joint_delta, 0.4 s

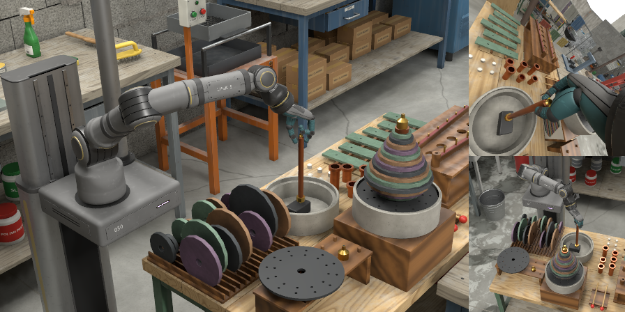R joints 10 52 83 83 -65 54 23, 454 375 237, 0 0 -100, 62 78 0, 9, tips 14 24 104, 14 54 105, 6 38 59. Torso joints 579. Base. Camera 1501 -949 1089, -62 63 -47, 73 68 -4

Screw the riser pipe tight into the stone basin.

R500500500500500500500491t491509500i509491499m500500500 B500500500
